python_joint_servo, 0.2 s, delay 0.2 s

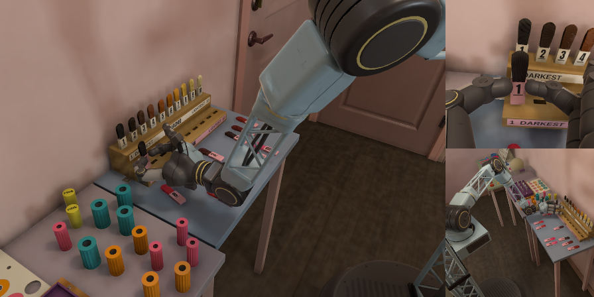R joints -33 81 -24 97 46 -59 100, 894 30 889, 91 -36 -18, -35 -93 7, 15, tips 0 -21 158, 30 102 174, 0 17 160, -30 99 175. Torso joints 677. Camera 582 703 1464, 13 -79 -60, -98 -19 5
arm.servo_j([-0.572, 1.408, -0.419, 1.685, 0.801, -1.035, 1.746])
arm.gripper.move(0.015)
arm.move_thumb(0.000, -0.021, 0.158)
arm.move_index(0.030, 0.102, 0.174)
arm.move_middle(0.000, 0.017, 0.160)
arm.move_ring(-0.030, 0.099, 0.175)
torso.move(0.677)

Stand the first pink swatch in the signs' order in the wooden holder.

arm.servo_j([-0.581, 1.496, -0.443, 1.606, 0.863, -1.139, 1.740])
arm.gripper.move(0.000)
arm.move_thumb(0.000, -0.017, 0.156)
arm.move_index(0.030, 0.108, 0.170)
arm.move_middle(0.000, 0.009, 0.157)
torso.move(0.678)
